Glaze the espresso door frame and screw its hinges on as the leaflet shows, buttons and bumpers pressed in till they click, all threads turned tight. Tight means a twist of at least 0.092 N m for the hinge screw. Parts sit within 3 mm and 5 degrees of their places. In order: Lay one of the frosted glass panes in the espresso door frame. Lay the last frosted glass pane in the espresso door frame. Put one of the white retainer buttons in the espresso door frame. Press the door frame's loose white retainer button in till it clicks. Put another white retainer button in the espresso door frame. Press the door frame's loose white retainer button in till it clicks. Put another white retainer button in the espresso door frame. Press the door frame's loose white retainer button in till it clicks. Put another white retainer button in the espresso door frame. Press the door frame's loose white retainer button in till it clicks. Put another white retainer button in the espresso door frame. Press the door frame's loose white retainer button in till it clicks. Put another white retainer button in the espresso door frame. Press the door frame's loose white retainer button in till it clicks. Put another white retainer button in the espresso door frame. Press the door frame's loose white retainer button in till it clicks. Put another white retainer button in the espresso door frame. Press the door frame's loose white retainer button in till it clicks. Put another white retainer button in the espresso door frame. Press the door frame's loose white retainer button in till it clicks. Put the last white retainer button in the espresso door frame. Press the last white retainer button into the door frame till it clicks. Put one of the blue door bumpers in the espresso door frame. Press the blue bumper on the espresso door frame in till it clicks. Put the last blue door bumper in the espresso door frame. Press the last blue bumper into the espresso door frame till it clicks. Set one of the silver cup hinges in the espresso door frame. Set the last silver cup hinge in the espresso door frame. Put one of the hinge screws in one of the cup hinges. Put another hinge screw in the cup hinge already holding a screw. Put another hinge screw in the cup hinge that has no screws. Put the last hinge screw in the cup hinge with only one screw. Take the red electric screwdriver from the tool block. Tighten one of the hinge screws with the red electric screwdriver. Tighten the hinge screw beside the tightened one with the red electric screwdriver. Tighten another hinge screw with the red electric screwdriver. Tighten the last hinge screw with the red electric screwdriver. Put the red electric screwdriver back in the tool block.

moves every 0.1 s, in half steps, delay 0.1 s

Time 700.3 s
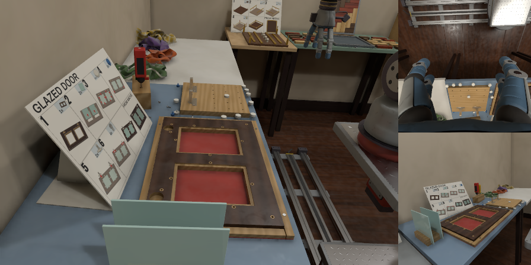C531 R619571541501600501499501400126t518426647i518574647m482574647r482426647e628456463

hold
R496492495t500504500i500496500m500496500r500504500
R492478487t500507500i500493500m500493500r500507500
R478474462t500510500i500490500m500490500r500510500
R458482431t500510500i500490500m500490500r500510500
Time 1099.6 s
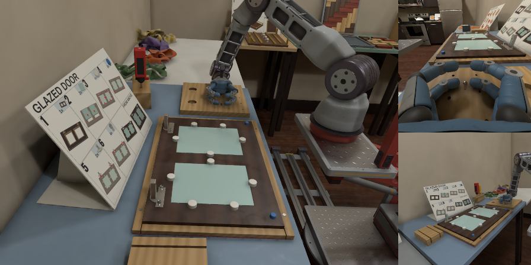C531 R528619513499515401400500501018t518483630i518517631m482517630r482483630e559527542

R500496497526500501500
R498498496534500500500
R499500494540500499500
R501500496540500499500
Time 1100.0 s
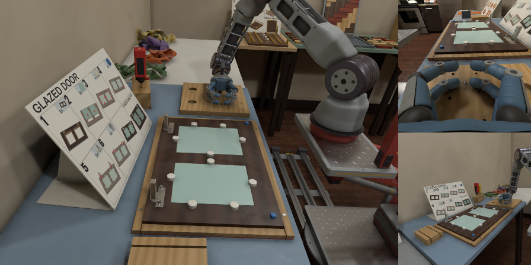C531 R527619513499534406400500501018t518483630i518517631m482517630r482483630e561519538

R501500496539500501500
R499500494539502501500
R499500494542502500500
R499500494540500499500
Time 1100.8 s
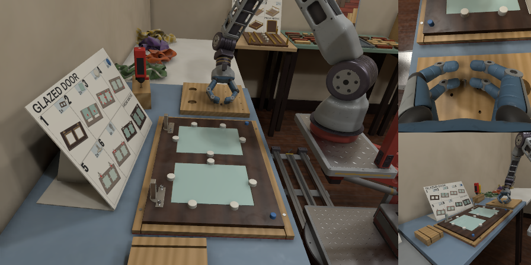C531 R527621512499579438400500502018t518483630i518517631m482517630r482483630e569495518

R501504496540502499500
R500504493540500499500
R500504493540500499500
R501504496540500499500
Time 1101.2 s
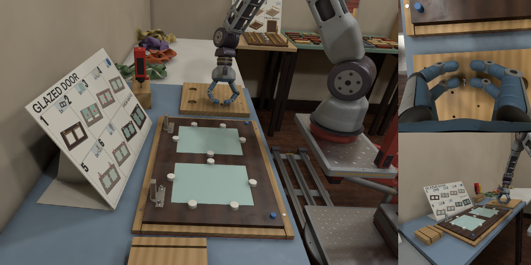C531 R527622511498593462400499503018t518483630i518517631m482517630r482483630e573488506

R501506496540500499500
R501506496536500498500
R498504496527500500500
R498504499517502500500
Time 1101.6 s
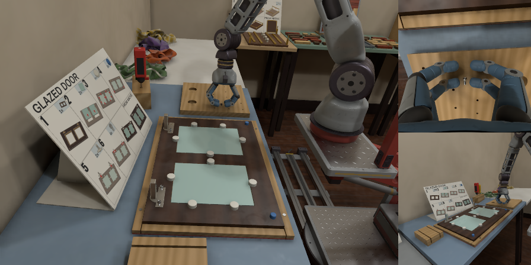C531 R527624511499599487400500503018t518483630i518517631m482517630r482483630e574483497

hold
R500500500503500500500
hold
hold
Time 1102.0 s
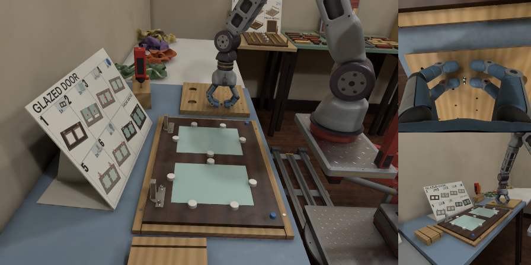C531 R526624511499600493400499504018t518483630i518517631m482517630r482483630e574483494

R501502498502506501500
R500504497503512500500
R498508496503512500500
R497510498500508500500
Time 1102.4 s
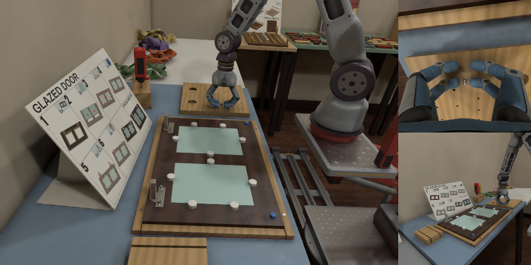C531 R526624511499600494400499509018t518483630i518517631m482517630r482483630e574482494

R498508499
R499504502500502500500
hold
hold
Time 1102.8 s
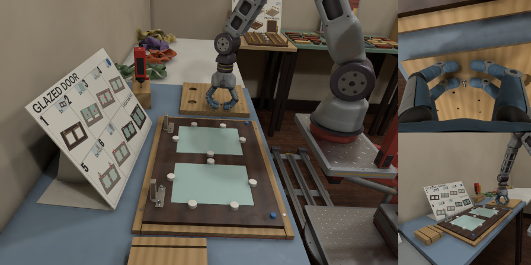C531 R526626511498600494401499512018t518483630i518517631m482517630r482483630e573483494

Rt500502500i500498500m500498500r500502500
Rt500505500i500495500m500495500r500505500
hold
Rt500504500i500495500m500495500r500505500
Rt500503500i500495500m500495500r500505500
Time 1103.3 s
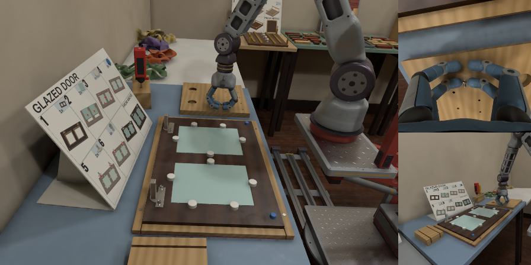C531 R526626511498600494401499512010t518488630i518513631m482513631r482487630e573483494

Rt500503500i500495500m500495500r500505500
Rt500503500i500495500m500499500r500501500
Rt500503500i500495500m500501500r500499500
Rt500504500i500496500
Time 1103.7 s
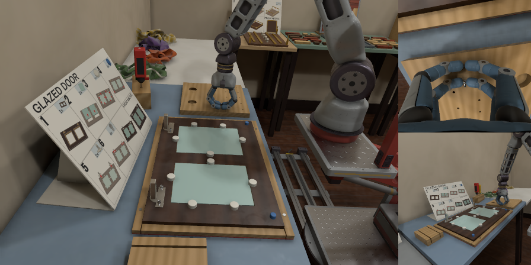C531 R526626511498600494401499512001t518491630i518508631m482510631r482489631e573483494

Rt500504500i500497500
Rt500500499i500498499m500498499r500502499
Rt500500498i500496497m500496498r500504498
hold
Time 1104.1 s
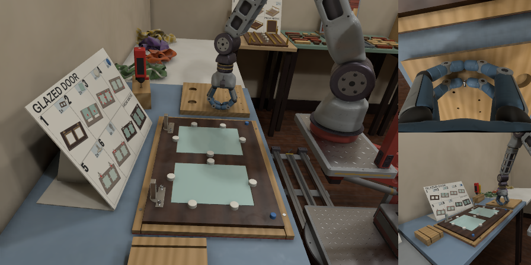C531 R526626511498600494401499512000t518493631i518506631m482511631r482489631e573483494

Rt500502499i500496498m500495498r500505498
hold
Rm500496499
R500496500
R500492500
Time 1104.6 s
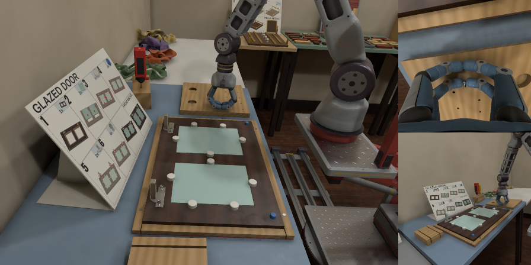C531 R526626510498600494401499512000t518492630i518505630m482510631r482490630e573483494

R500486500
R498482499497500500500
R490476490487498501500
R478474482477496501500
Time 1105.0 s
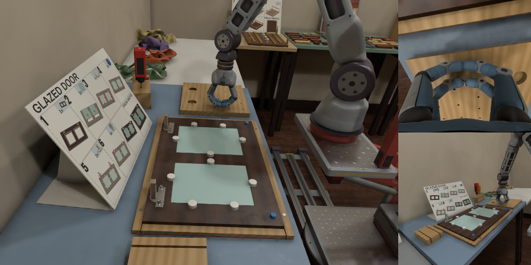C531 R526622510498600493401499512000t518492630i518505631m482510631r482490630e575482493

R467476474469494502500t500501499i500497498
R460478469463494503500
R457480464458494504500
R455482463458494504500
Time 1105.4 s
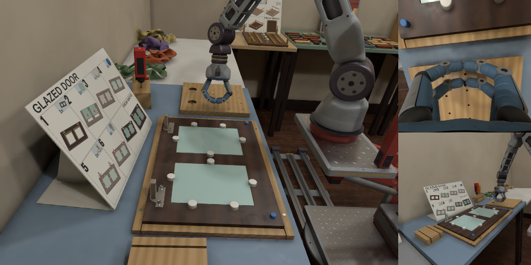C531 R519617504497596471400499508000t518492630i518505630m482510631r482490630e574483496

R455486463459494503500
R455486463460494501500i500498499
R455488463458494500500
R455488463458494500500
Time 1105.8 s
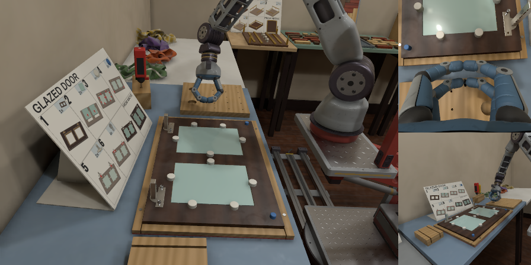C531 R510614496498583445400500503000t518492630i518505630m482510631r482490630e567489501

R455490463458494500500
R455492463460494501500
R454494462460496501500
R455494460458496500500
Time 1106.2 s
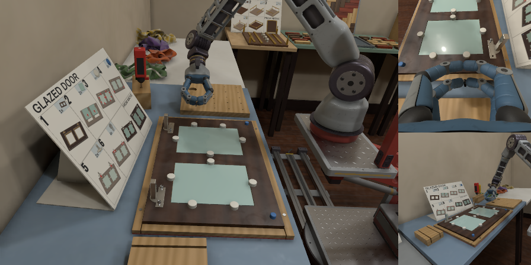C531 R500611487501565424400500498000t518492630i518505630m482510631r482490630e557499506

R455494460458494500500
R454496462460494498500
R454498462460494498500
R455502460459494495500
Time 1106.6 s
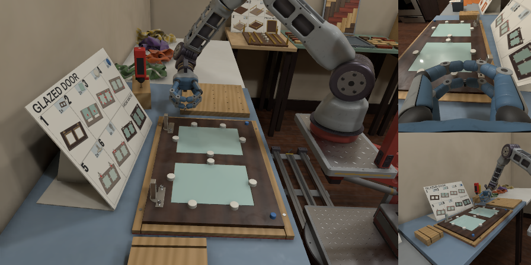C531 R491609479505541409400500494000t518492630i518505630m482510631r482490630e546512509

R456506461461496497500
R460510464463496496500
R473516476474498499500
R487522488484498498500
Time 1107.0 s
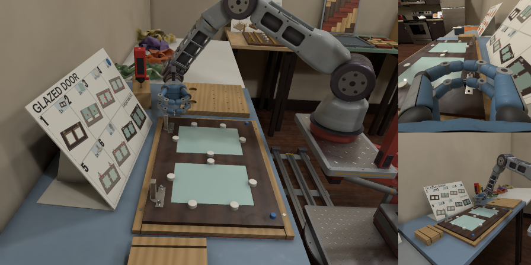C531 R482610471510515402401500490000t518492630i518505630m482510631r482490630e535528509

R497514498
hold
hold
hold
